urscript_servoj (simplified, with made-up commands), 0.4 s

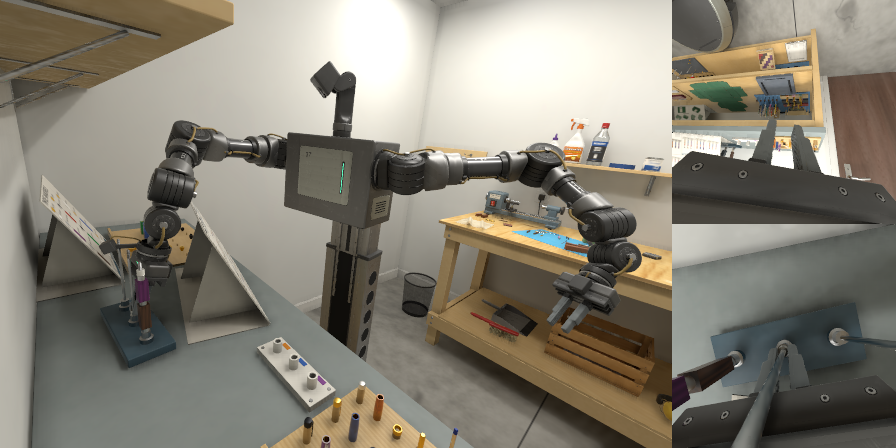R joints 96 2 -121 67 -59 0 -14, 671 -88 922, 31 -4 -95, -12 -99 0, 13. L joints 72 131 -110 88 -35 51 27, 94 702 975, 59 -32 -74, 54 84 7, 22. Torso joints 771. Base. Camera 917 616 1341, -79 -55 -28, -59 80 9
right: servoj([1.6841, 0.0360, -2.1073, 1.1778, -1.0305, -0.0028, -0.2528])
right: rq_move(225)
left: servoj([1.2483, 2.2837, -1.9135, 1.5381, -0.6034, 0.8911, 0.4745])
left: rq_move(203)
set_torso([0.771])
set_base([0.000, 0.000, 0.0000])

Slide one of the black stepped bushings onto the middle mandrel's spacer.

right: servoj([1.7024, 0.0394, -2.0985, 1.1895, -1.0438, 0.0053, -0.2487])
right: rq_move(190)
